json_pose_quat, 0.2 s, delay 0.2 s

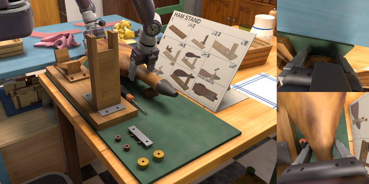R 514 -123 839, -2 29 -96, 100 1 -2, 73. L 511 239 807, 1 -42 -91, 100 2 0, 94. Base. Camera -22 -930 1310, 47 73 -50, 84 -55 -1
{"right": {"position": [0.514, -0.123, 0.839], "rotation": [0.111, -0.697, -0.702, -0.098], "gripper": 0.073}, "left": {"position": [0.511, 0.239, 0.807], "rotation": [0.155, 0.685, 0.695, -0.151], "gripper": 0.094}, "base": [0.000, 0.000, 0.000]}

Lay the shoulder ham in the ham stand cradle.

{"right": {"position": [0.510, -0.123, 0.914], "rotation": [0.103, -0.697, -0.703, -0.096], "gripper": 0.063}, "left": {"position": [0.505, 0.224, 0.861], "rotation": [0.174, 0.680, 0.692, -0.170]}}
